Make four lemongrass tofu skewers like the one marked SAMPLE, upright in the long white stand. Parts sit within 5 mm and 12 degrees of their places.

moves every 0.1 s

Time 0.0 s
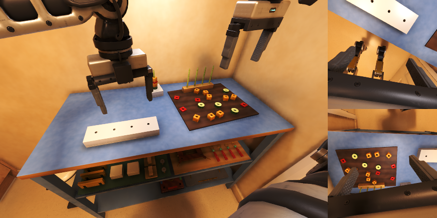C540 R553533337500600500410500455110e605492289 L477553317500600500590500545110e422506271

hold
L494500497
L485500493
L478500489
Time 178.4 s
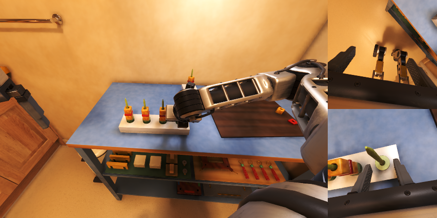C540 R517591341502584555600500496046e587537321 L424551291500600500590500545110e383512233

R509480478487500500500
R529490494493500500500
R544499507498502500500
R550504513501504500500
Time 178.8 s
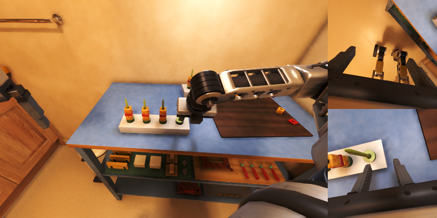C540 R528586337502590544600500494046e599534312 L424551291500600500590500545110e383512233

R550506516502506500500
R550506516502508499500
R551504515502510499500
R551502514503511499500
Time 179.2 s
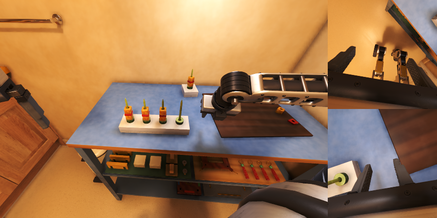C540 R551588344508588546598500483046e614532295 L424551291500600500590500545110e383512233

R551501514503511499500
R552501514503512499500e514499468 Le500500500
R552501513503512499500
R551501513503513499500
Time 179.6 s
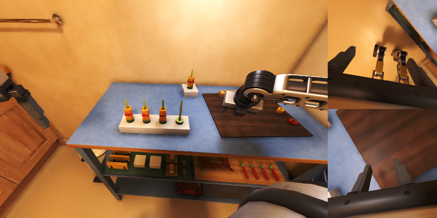C540 R574589350518586548594500465046e621531280 L424551291500600500590500545110e383512233

R552501512503513498500
R552501512503513498500
R552500512503513498500
R551498513503512498500e503502490
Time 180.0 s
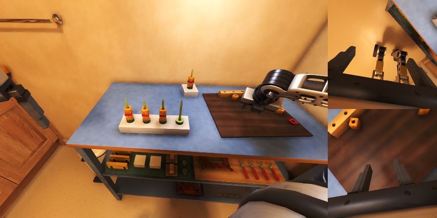C540 R597589356529583547585500447046e623529273 L424551291500600500590500545110e383512233

R551497513503512498500
R551497513503512498500
R552498513502511498500
R551499514502510498500
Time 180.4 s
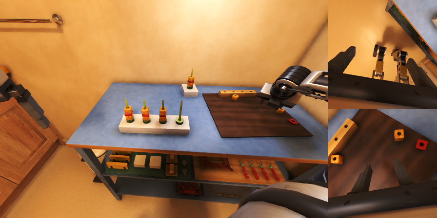C540 R620588362540581544574500433046e623530271 L424551291500600500590500545110e383512233

R549502514502509498500
R546507514501507499500
R537512511501504499500
R524515507501502499500
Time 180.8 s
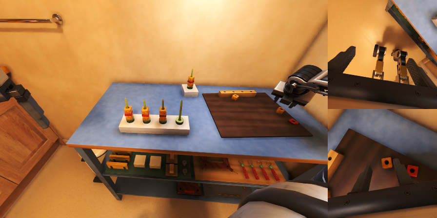C540 R640591367546579540566500425046e622530275 L424551291500600500590500545110e383512233

R512512504
R504506502
hold
hold
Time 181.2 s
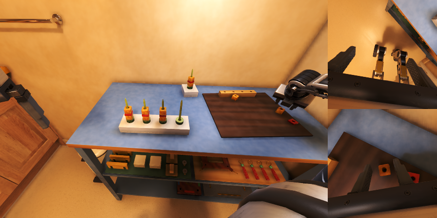C540 R644594369546579541566500425046e622530277 L424551291500600500590500545110e383512233

hold
hold
R500508500500501500487
R501516500500503500500
R501518500
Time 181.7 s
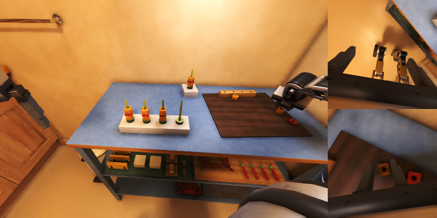C540 R644598369547579540564500423033e621530279 L424551291500600500590500545110e383512233

R501515500
R501509500
R500503500
hold
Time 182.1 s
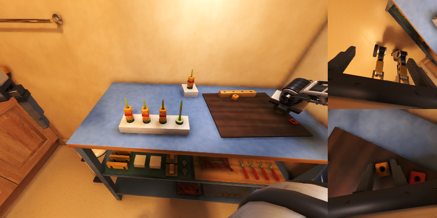C540 R644602369547579539564500423033e621530281 L424551291500600500590500545110e383512233

hold
R500500500500500500497
hold
R500500500500500500497
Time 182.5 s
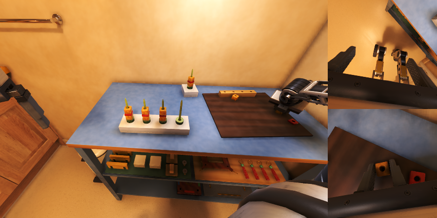C540 R644602369547579539564500423027e621530280 L424551291500600500590500545110e383512233

hold
R500500500500500500497
hold
R499498500
R496489499e503502494
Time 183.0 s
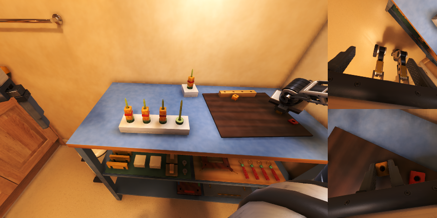C540 R644602369547579539564500423025e621530280 L424551291500600500590500545110e383512233

R490479498e504502490
R478473496500498500500e503500489
R466472495500496500500e503499489
R459474494500494500500
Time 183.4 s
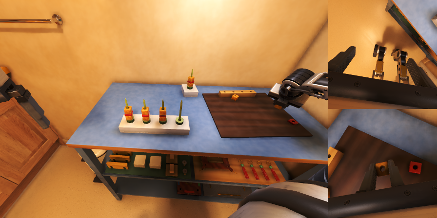C540 R634591367546579541566500425025e622531275 L424552291500600500590500545110e383512233

R455477493500493500500
R452480494500491500500
R451482496499490500500
R450484497499489500500
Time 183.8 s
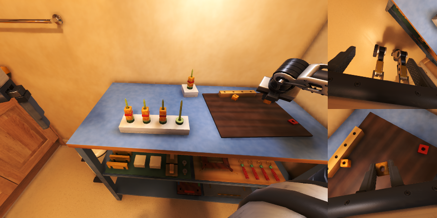C540 R613582364540579546576500435025e622530274 L424552291500600500590500545110e383512233

R449486498500488500500
R449487500500488500500
R449488501500488501500
R448489501500487501500
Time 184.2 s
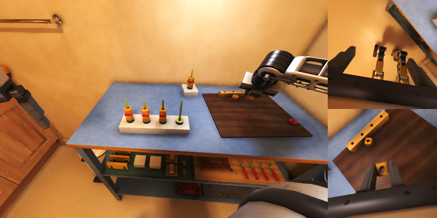C540 R591576364531579553586500450025e621530280 L424552291500600500590500545110e383512233

R448488500500487500500
R448489499500487500500
R448490497500488500500
R449490492500488500500
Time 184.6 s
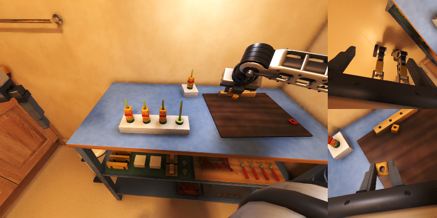C540 R567571363520579558595500467025e616531291 L424552291500600500590500545110e383512233

R449491488500488500500
R450492484500489501500
R452492481499489501500
R453493479499490500500e478496527 Le500501500
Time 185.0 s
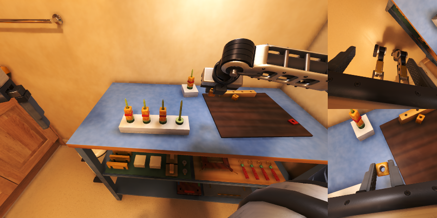C540 R545567356509579561599500485025e609531302 L424552291500600500590500545110e383512233

R453493479500491500500e472493530
R453494482500494500500
R456496486500496500500
R464498491
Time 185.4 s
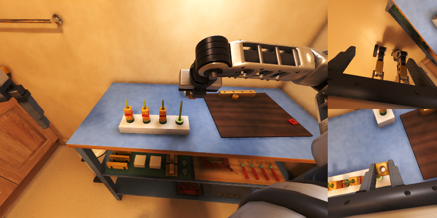C540 R525564348504579561600500495025e594529316 L424551291500600500590500545110e383512233

R475500495
R487500498
hold
R500500500500499501500
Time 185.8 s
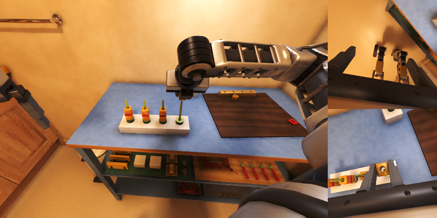C540 R518564346503579561600499495025e587529321 L424552291500600500590500545110e383512233

hold
R500500500500500500500
hold
R500501500
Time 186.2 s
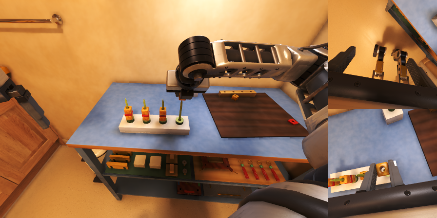C540 R518564346503579561600500496025e587529321 L424552291500600500590500545110e383512233

R500508501
R500518501
R500530501
R500539500e502513499
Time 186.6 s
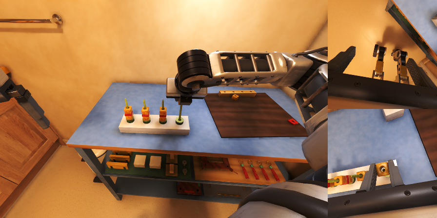C540 R517572347503579561600500496025e588532321 L424552291500600500590500545110e383512233

R500543499e501514499
R500541499e499513500
R500532500e499511500
R500521500
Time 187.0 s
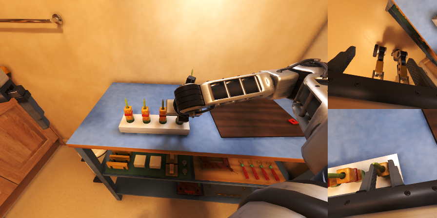C540 R518589346503579561600500495025e587538321 L424552290500600500590500545110e383512233

R500510500
R500503500
hold
hold
R500500500500500500516
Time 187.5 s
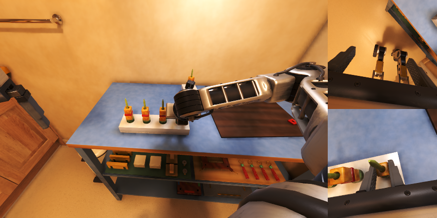C540 R517592346503579561600500496025e587539321 L424551291500600500590500545110e383512233

hold
hold
hold
R500498495498500500500
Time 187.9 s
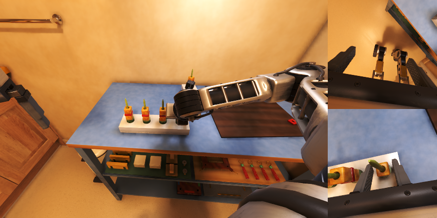C540 R518592346503579561600500495041e587539320 L424552291500600500590500545110e383512233

R499494486494500500500
R499489479490500500500
R499486473486500501500
R512487481488500501500
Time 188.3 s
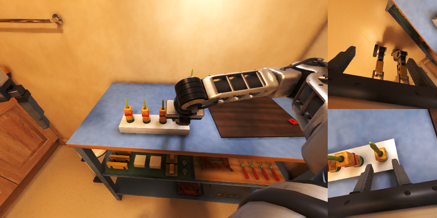C540 R518586337502588547600500496041e588537321 L424552291500600500590500545110e383512233

R533491498494500500500
R548495509
R551497513501498500500
R551498513502497500500
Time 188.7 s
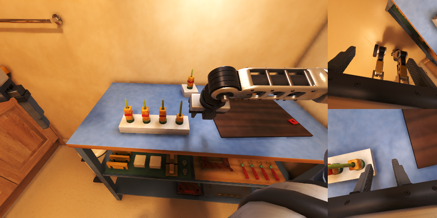C540 R538584340501589546600500498041e606533305 L424551291500600500590500545110e383512233

R551498512502496500500
R551498511502496500500
R552499509503496499500e525495445
R552500507503495499500
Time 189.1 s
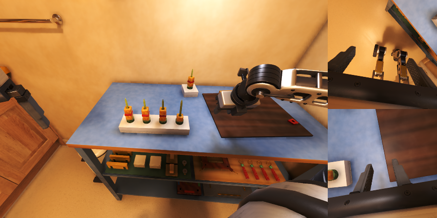C540 R561584345498587549600500504041e620530281 L424551291500600500590500545110e383512233

R552500505503495500500
R552500504503495500500
R552500503503494500500
R552501502503494500500e501498461
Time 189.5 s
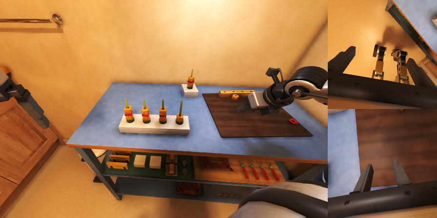C540 R584584347493585552599500512041e624527258 L424551291500600500590500545110e383512233

R552501502503494500500e499501469
R551502502503494500500e498500477
R551503502503495500500e498502483
R551503502503495500500e499508488
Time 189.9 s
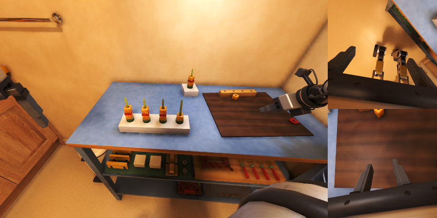C540 R607584348488582556598501520041e624526247 L424550291500600500590500545110e383512233

R552504503503495500500e500514494
R551506504503495500500
R550507505502495500500
R549509507502496500500
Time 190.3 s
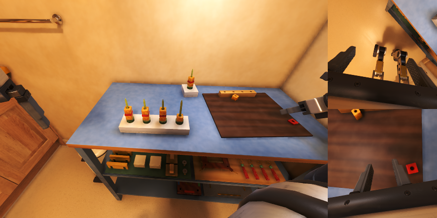C540 R630587350483580558596501527041e624534247 L424552291500600500590500545110e383512233

R548512508502497500500e501517520
R540514506501498499500e500516519
R526516504e500511516
R514513502e500505510
